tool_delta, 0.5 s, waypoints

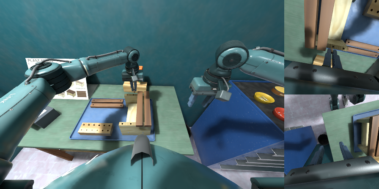R 236 314 257, -1 100 0, -100 -1 1, 50. L -49 386 434, 1 100 0, -100 1 3, 6. Base. Head 0 45. Camera 560, 0 71 71, 100 0 0

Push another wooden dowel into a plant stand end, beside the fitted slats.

R500500500 L502504508500499500494 B500500500
